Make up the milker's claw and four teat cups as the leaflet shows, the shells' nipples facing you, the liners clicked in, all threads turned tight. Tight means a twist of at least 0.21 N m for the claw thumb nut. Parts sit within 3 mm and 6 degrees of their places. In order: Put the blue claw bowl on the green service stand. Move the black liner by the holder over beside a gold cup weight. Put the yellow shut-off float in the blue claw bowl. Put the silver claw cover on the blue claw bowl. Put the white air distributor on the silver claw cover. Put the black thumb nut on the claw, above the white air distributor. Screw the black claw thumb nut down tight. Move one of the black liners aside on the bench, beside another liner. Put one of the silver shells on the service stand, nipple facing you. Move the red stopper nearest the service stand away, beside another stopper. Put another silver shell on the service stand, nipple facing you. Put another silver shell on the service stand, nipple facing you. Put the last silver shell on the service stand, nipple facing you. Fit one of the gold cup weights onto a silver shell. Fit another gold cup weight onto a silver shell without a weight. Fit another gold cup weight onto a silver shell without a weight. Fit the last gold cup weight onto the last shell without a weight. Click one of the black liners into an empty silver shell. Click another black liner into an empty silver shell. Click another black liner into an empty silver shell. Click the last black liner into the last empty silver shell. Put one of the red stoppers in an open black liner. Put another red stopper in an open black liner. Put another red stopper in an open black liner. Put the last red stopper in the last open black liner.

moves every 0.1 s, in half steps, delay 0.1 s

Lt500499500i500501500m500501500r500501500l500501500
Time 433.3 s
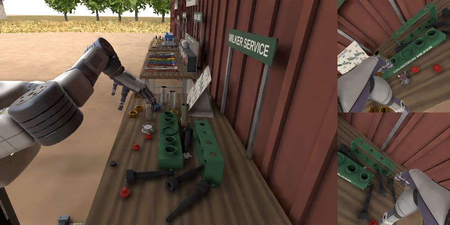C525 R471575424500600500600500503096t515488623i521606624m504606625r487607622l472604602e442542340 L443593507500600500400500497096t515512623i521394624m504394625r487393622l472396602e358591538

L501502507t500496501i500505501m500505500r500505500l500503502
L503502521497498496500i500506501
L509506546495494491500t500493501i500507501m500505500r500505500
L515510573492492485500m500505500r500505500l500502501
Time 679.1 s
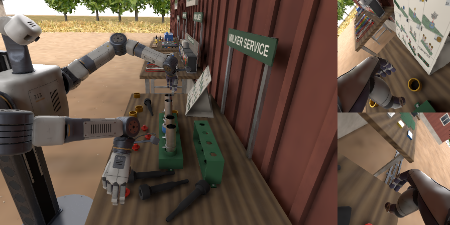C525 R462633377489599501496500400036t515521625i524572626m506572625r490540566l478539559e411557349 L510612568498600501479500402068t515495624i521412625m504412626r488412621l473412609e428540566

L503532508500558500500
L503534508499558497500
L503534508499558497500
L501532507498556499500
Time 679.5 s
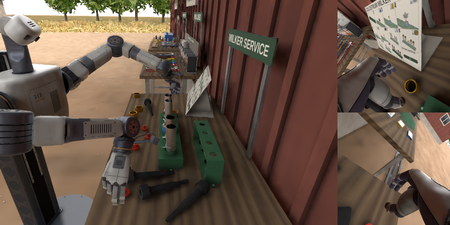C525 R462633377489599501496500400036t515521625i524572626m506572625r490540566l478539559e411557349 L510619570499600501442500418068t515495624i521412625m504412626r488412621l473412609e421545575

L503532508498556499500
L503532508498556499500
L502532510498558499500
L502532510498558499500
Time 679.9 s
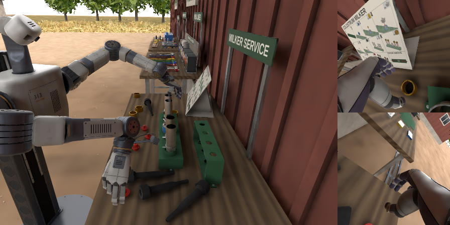C525 R462633377489599501496500400036t515521625i524572626m506572625r490540566l478539559e411557349 L511625571499600501415500447068t515495624i521412625m504412626r488412621l473412609e414553582

L502536510498556499500
L503544508501552498500
L504550506501546498500
L502546505500530500500
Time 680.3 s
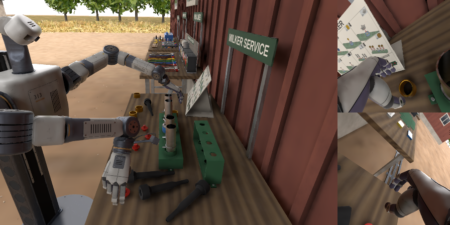C525 R462633377489599501496500400036t515521625i524572626m506572625r490540566l478539559e411557349 L511633573500600500401500484068t515495624i521412625m504412626r488412621l473412609e410560586

L501534503
L500518500500504500500
hold
L500500500
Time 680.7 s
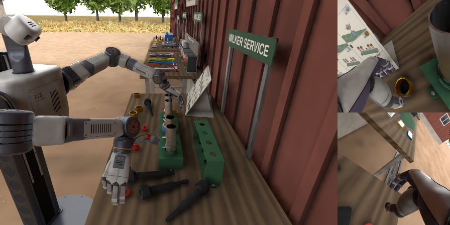C525 R462633377489599500496500400036t515521625i524572626m506572625r490540566l478539559e411557349 L511640574500600500400500497068t515495624i521412625m504412626r488412621l473412609e411562586

hold
hold
L498512499
L496524498
L496538498
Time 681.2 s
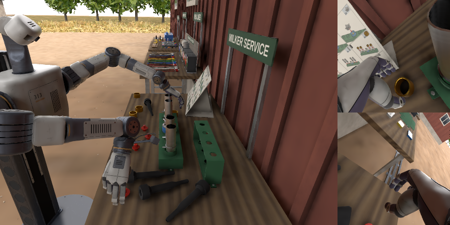C525 R462633377489599501496500400036t515521625i524572626m506572625r490540566l478539559e411557349 L511641574500600500400500498068t515495624i521412625m504412626r488412621l473412609e411562586

L499544497
L500540500
L500530500
L500516500
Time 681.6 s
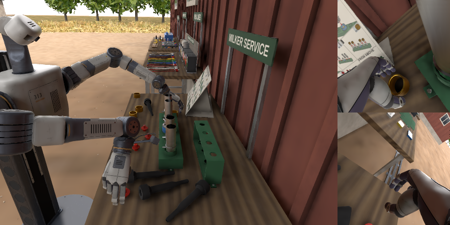C525 R462633377489599500496500400036t515521625i524572626m506572625r490540566l478539559e411557349 L511649573500600500400500498068t515495624i521412625m504412626r488412621l473412609e414563585

hold
hold
Lt500494500i500506500m500506500r500507500l500503500
Lt500488500i500512500m500512500r500513500l500509500
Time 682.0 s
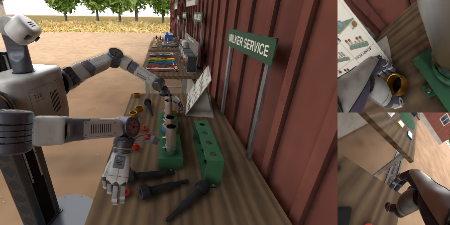C525 R462633377489599501496500400036t515521625i524572626m506572625r490540566l478539559e411557349 L511651573500600500400500498068t515495624i521412625m504412626r488412621l473412609e415563584

Lt500488500i500512500m500512500r500512500
Lt500489500i500511500m500512500r500511500l500505498
Lt500497500i500502500m500501499r500504500l500504499
Lt501485498i499506499m500503498
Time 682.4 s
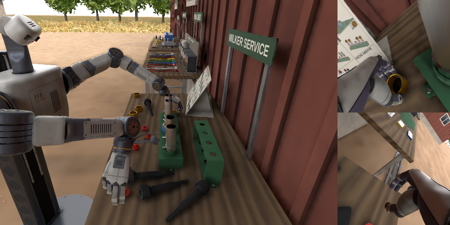C525 R462633377489599501496500400036t515521625i524572626m506572625r490540566l478539559e411557349 L511651573500600500400500498049t515487625i521423626m504423626r488426621l473421609e415563584

Lt502474495i499511498m500505498
Lt502471493i499514497m500507498
Lt502471493i500517497m501511498r500502500l500502500
Li500518496r500503500l500503500
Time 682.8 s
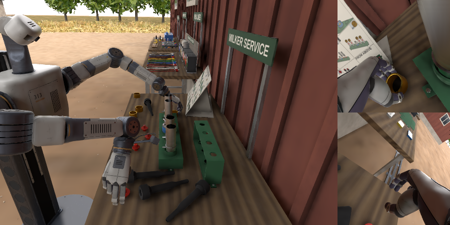C525 R462633377489599501496500400036t515521625i524572626m506572625r490540566l478539559e411557349 L511651573500600500400500498047t515483624i521422626m503421625r488427621l473424609e415563584

Lm501512497
hold
hold
L500488500
L500474500
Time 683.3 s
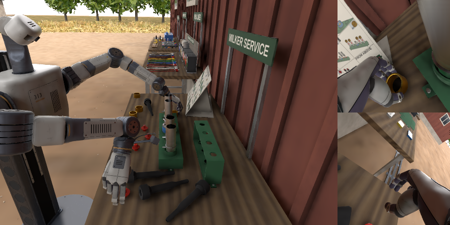C525 R462633377489599501496500400036t515521625i524572626m506572625r490540566l478539559e411557349 L511651573500600500400500498047t515484624i522423625m504421625r488429621l473427609e415563584

L500446500
L499422497
L497404488
L497396479
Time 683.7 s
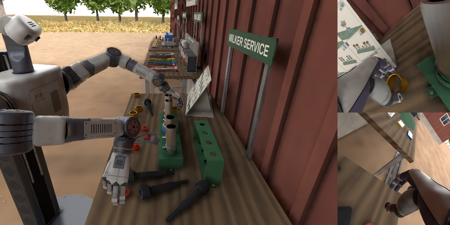C525 R462633377489599501496500400036t515521625i524572626m506572625r490540566l478539559e411557349 L511642573500600500400500498047t515484624i522423625m504421625r488429621l473427609e411562586

L496394471e475494511
L495392469e481492507
L493392468e488482501
L492394465
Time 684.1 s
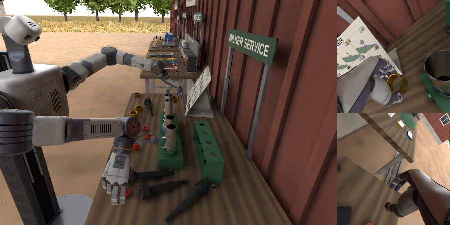C525 R462633377489599501496500400036t515521625i524572626m506572625r490540566l478539559e411557349 L510621568500600500400500497047t515484624i522423625m504422625r488429621l473427609e406561588

L490400456
L489408442
L487426423
L482446410
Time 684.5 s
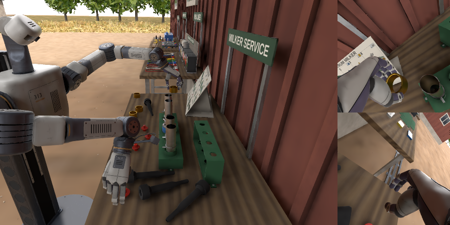C525 R462633377489599500496500400036t515521625i524572626m506572625r490540566l478539559e411557349 L508600559500600500400500497047t515484624i522423625m504422625r488429621l473427609e406554587

L480466400
L478480395
L480490391
L480498396
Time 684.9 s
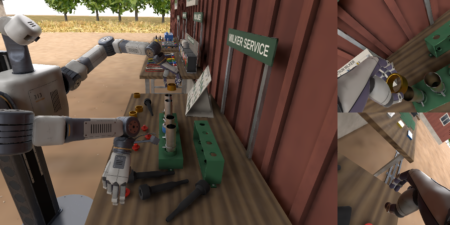C525 R462633377489599500496500400036t515521625i524572626m506572625r490540566l478539559e411557349 L505592540500600500400500497047t515484624i522423625m504422625r488429621l473427609e408544582

L483516417
L488532446
L496536476
L499530493
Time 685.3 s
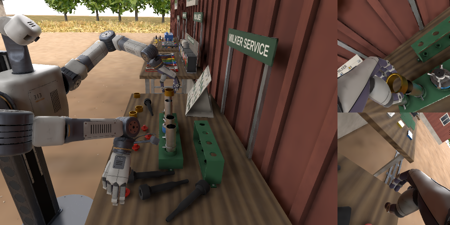C525 R462633377489599501496500400036t515521625i524572626m506572625r490540566l478539559e411557349 L501595523500600501400500498047t515484624i522423625m504422625r488429621l473427609e413537576

L500516500
L498506499
hold
hold
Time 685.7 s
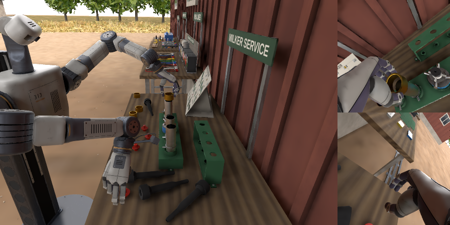C525 R462633377489599500496500400036t515521625i524572626m506572625r490540566l478539559e411557349 L501599522500600500400500498047t515484624i522423625m504422625r488429621l473427609e414538575

hold
L499508502
L497516501503500499500
L498526499
L500534500
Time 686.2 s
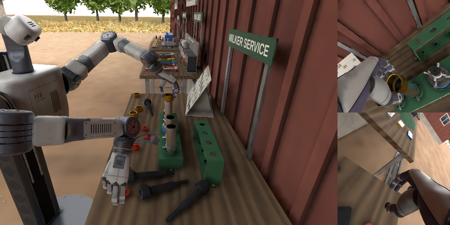C525 R462633377489599501496500400036t515521625i524572626m506572625r490540566l478539559e411557349 L501601522500600501400500498047t515484624i522423625m504422625r488429621l473427609e414538576

L500550500
L500566500e516524503
L500574500
L500572500
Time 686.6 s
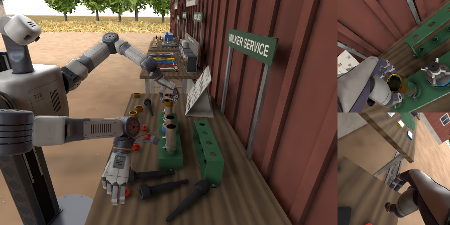C525 R462633377489599501496500400036t515521625i524572626m506572625r490540566l478539559e411557349 L501611522500600501400500498047t515484624i522423625m504422625r488429621l473427609e417541575

L500556500
L498540499
L498526499
L498520499
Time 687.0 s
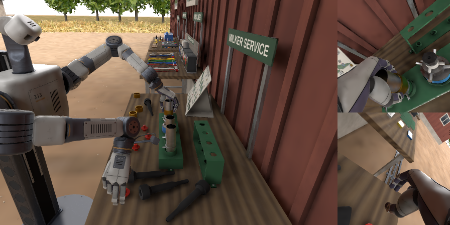C525 R462633377489599501496500400036t515521625i524572626m506572625r490540566l478539559e411557349 L501623522500600501400500498047t515484624i522423625m504422625r488429621l473427609e420544575

L500510500
hold
hold
L500500500t501478496i499513498m500508499
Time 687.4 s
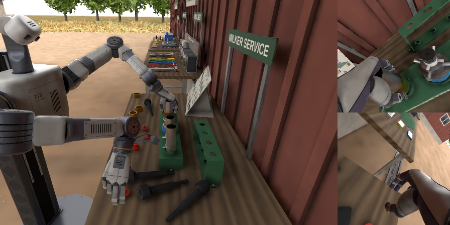C525 R462633377489599501496500400036t515521625i524572626m506572625r490540566l478539559e411557349 L501626522500600501400500498047t515484624i522423625m504422625r488429621l473427609e421545575

Lt500492499i499504500m500503500
Lt500501500i500499500m500499500r500499500l500499500
Lt500503500i500497500m500497500r500496500l500496500
Lt500505500i500495500m500495500r500494500l500494500
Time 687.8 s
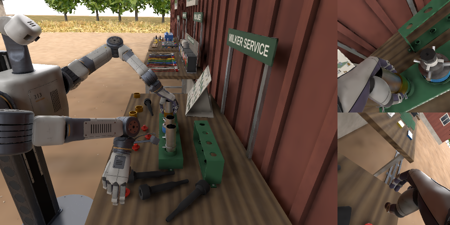C525 R462633377489599501496500400036t515521625i524572626m506572625r490540566l478539559e411557349 L501626522500600501400500498050t515486624i522421626m504420626r487429621l473427609e421545575

Lt500510500i500491500m500491500r500485500l500486500
Lt500507500i500494500m500495500
Lt500503500
Li499500500l500498500
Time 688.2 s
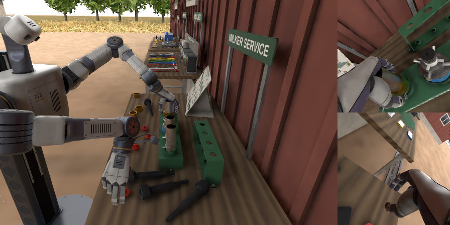C525 R462633377489599501496500400036t515521625i524572626m506572625r490540566l478539559e411557349 L501626522500600501400500498066t515494625i522413626m504413626r487415621l473412609e421545575

hold
hold
L500486500
L500470500
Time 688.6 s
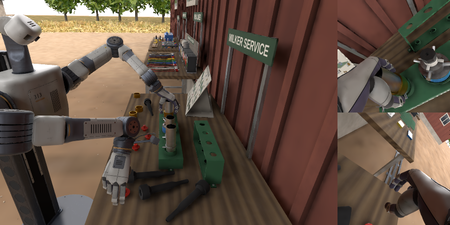C525 R462633377489599501496500400036t515521625i524572626m506572625r490540566l478539559e411557349 L501626522500600501400500498065t515493625i521413626m504413626r487413621l472411609e421545575

L500444500
L500422500t500502500i500498500m500499500r500498500l500498499
L500404500
L494406504
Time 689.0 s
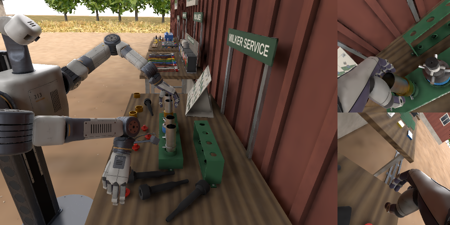C525 R462633377489599501496500400036t515521625i524572626m506572625r490540566l478539559e411557349 L501613522500600501400500498066t515494625i521412626m504413626r487412621l473412609e418542575

L471428524500504500500
L445456547500506500500
L424484564500508500500
L417500569499508502500e424646577
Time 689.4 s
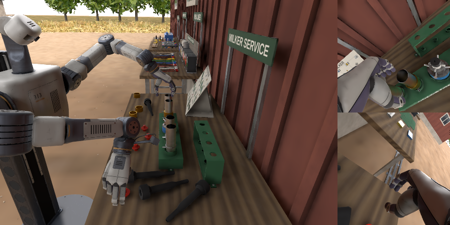C525 R462633377489599501496500400036t515521625i524572626m506572625r490540566l478539559e411557349 L493600528501600501400501500068t515495625i521411626m504412626r487412621l473413610e408543581

L420510562499508502500
L429512553499508502500e462714529
L433510550502508501500e475698497
L422514563502508501500e464682477
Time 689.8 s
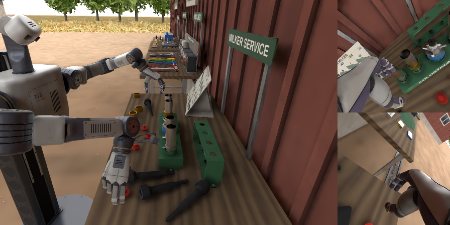C525 R462633377489599501496500400036t515521625i524572626m506572625r490540566l478539559e411557349 L478601540501600500400501506068t515495625i521411626m504412626r487411621l473413610e396578593

L413518572501510503500
L410532575501510503500
L413548572501510503500e417600466
L421568565501508503500e399580466
